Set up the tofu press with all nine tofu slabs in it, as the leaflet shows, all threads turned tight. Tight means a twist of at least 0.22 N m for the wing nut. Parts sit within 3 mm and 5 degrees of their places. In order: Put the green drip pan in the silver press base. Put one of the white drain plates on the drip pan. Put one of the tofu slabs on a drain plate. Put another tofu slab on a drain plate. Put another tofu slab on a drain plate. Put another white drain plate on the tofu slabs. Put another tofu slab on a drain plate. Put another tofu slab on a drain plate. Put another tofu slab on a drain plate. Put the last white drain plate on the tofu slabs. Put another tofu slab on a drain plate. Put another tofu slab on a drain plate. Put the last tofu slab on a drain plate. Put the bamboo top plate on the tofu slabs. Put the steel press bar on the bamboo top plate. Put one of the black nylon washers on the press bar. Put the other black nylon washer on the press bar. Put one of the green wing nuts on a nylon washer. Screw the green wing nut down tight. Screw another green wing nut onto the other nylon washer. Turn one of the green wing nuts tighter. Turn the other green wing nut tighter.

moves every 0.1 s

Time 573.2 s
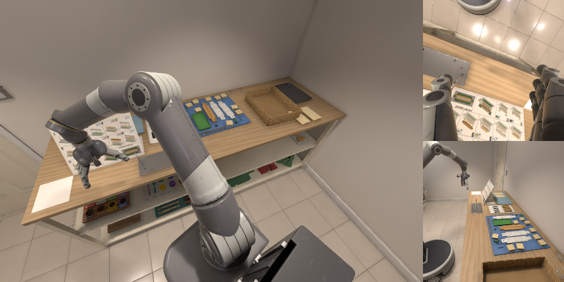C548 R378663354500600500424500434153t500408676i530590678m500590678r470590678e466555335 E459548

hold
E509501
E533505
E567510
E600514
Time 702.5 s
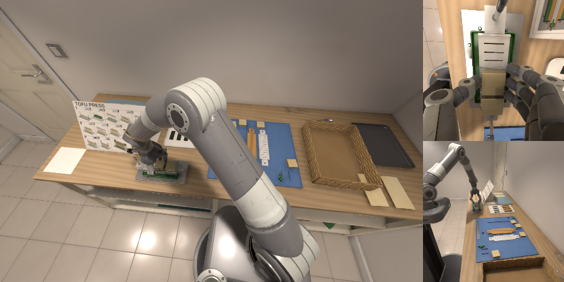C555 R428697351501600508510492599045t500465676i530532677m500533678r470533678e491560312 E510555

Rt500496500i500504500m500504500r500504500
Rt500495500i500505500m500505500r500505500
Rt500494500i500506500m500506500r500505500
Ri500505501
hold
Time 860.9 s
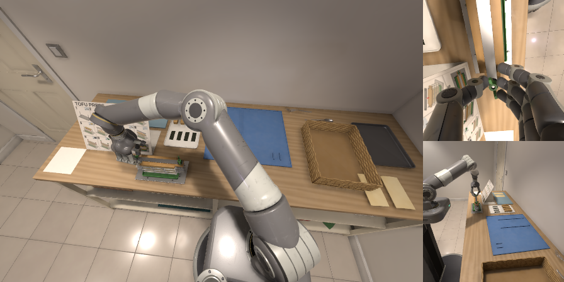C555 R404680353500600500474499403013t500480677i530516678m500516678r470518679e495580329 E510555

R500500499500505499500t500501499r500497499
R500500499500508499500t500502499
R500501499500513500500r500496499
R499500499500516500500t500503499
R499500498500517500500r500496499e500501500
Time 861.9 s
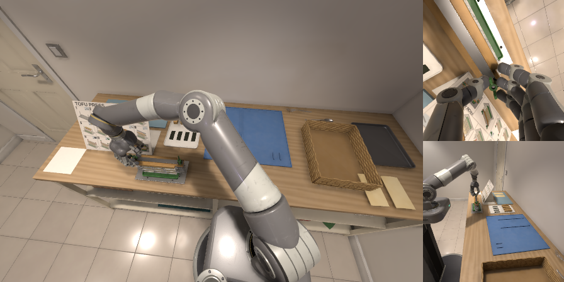C555 R404680352500600499439500421012t500481676i530516678m500516678r470517678e494579328 E510555

R500500499500506500500
R500500500500506500500t500503499
R499500500500506500500
R499500500500506500500
R500500500500506500500r500494499
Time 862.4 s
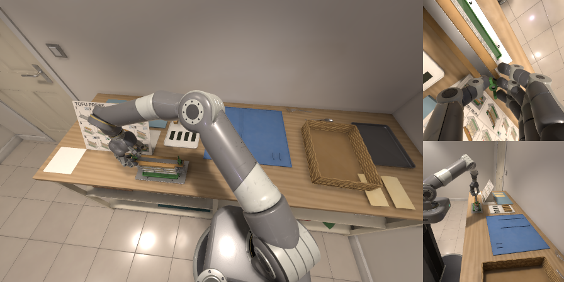C555 R403680351500600499431499428012t500481676i530516678m500516678r470517678e494579328 E510555

R500500500500506500500
R499500500500506500500t500503499r500494498
R499500500500508500500
R499500499500513500500
R499500499500517500500
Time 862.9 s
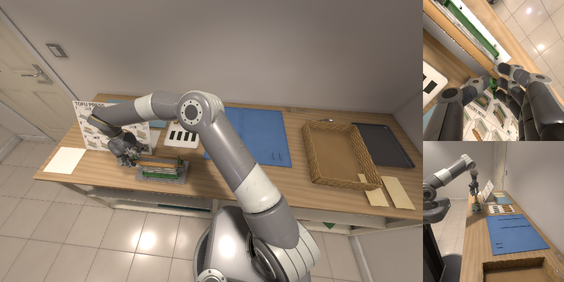C555 R403681351500600499419499441011t500482676i530516678m500516678r470516678e493578327 E510555

R498500499500518500500
R499500500500514500500
R499500500500510500500
R499500500500507500500
R500500500500506500500
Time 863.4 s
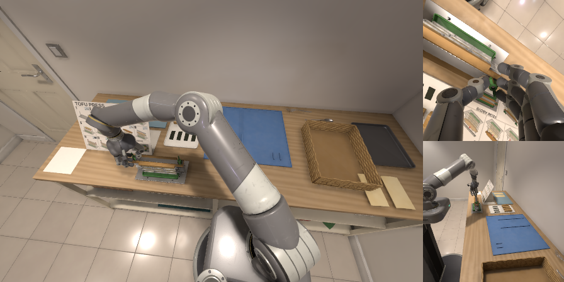C555 R402681350500600499408500460011t500482676i530516678m500516678r470516678e492578326 E510555

R500499500500506500500
R499500500500506500500
R499500500500508500500
R499499500501513500500
R498500500501516500500r500496499e499501500
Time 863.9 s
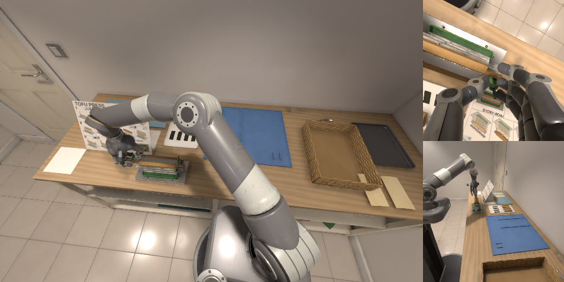C555 R401681350500600500403500477011t500482676i530516678m500516678r470516678e491577325 E510555

R498500500500517500500
R498500501500518500500
R498500501500518500500
R498499501500517500500
R498500501500517500500
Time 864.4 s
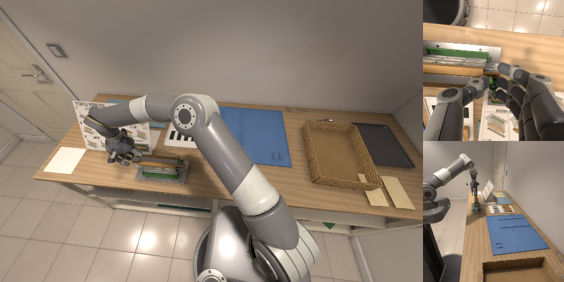C555 R400681350500600500400500510011t500482676i530516678m500516678r470516678e490578324 E510555

R498500501500517500500
R498500501500517500500
R499500502500514500500
R499500501500510500500
R499500501500507500500
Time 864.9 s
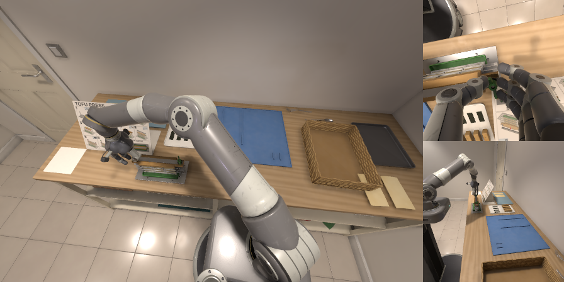C555 R399680350500600500406500534014t500480676i530516678m500516678r470518679e488578323 E510555

R500500501500506500500r500494498
R500500500500499500500t500506498
Rr500493497
Rt500507498r500492497
Rt500507497
Rt500508497r500492497
R500500500500501500500t500504499i500495500m500494500r500496499
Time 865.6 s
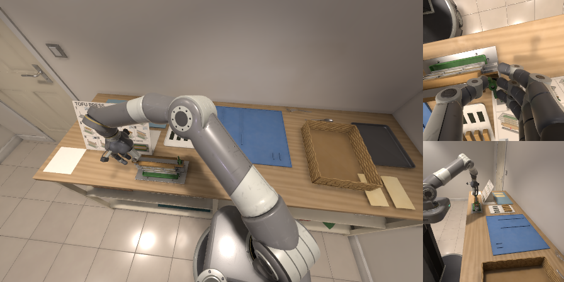C555 R399680350500600499406500534013t500480676i530516678m500516678r470518678e488578323 E510555

R500500500500504500500t500502499r500498499
R499501500501507500500i500494500
R499501501501508500500t500502499i500494499m500494499r500498499
R499501500500507500500t500507498i500498499m500497499r500495499
Rt500517494i500494497m500494497r500490497
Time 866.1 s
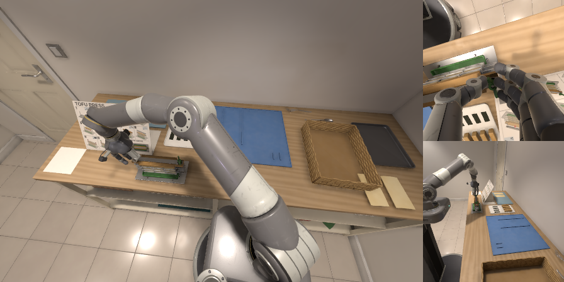C555 R399680351500600500409500542010t500477677i530509678m500510678r470520679e487578322 E510555

R500501500t500526488i500491495m500490495r500485494
Rt500528487i500491495m500489495r500483493
Ri500494497
Rt500526488
hold
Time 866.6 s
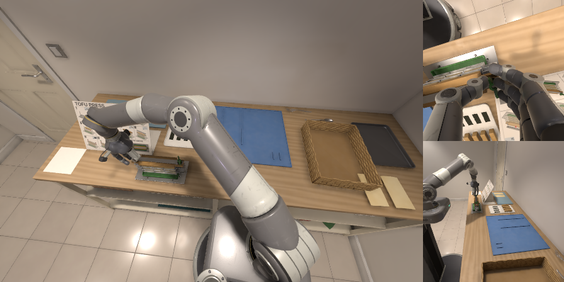C555 R399681351500600500409500542007t500480676i530500673m500510678r470520679e487578322 E510555

R499500500500501500500t500518493m500493497r500487496
R500500500500495500500t500505498m500498499r500496499
R500500500500488500500t500499500i500501500m500501500r500501500
R501500499500485500500t500497500i500503500m500502500r500503500
R502500499500484500500t500496500i500505500m500503500r500505500
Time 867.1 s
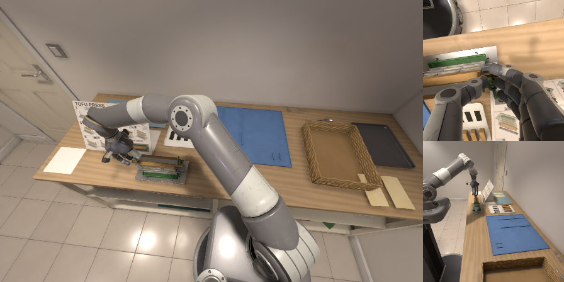C555 R399681350500600501403500526009t500479676i530500673m500511678r470520678e488577323 E510555

R503500500500483500500t500495500i500507501m500506500r500506500
R503497500500484500500i500513503m500509500r500504500
R503486499499490500500t500496500i500517504m500511500r500503500
R508477498499496500500t500498500i500516504r500500499
R525476497500496500500i500511503r500499500
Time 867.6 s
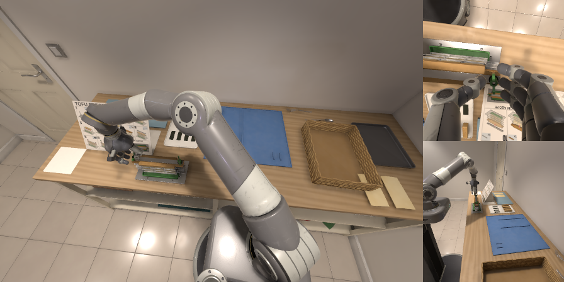C555 R402675350499600500400499504025t500473676i530517676m500522678r470526678e492574323 E510555

R541481496500494499500i500507502e536470503
R549485496500493499500m500501500r500499500e542470503
R550490496500493500500
R550496495499492500500
R550501495499492499500
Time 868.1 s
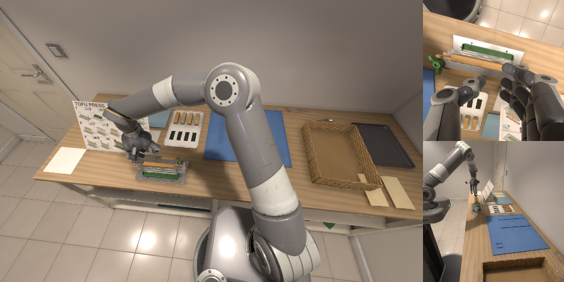C555 R427669348499600501400499490028t500473676i530524678m500524678r470525678e513557323 E510555

R550505496499493499500
R550507495499493499500
R550508495500493499500e534486495
R547507496500493499500
R537506497499494499500
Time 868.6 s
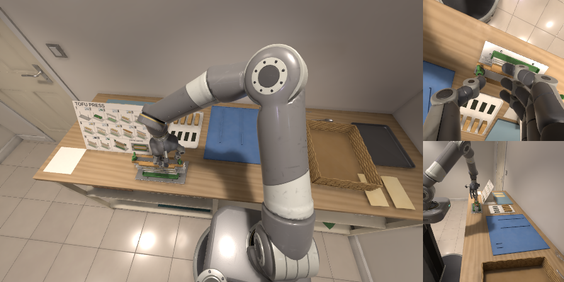C555 R453672345500600501403500476028t500473676i530524678m500524678r470525678e532548320 E510555

R525504497499496499500
R512502498
hold
R500500500500500500500
hold
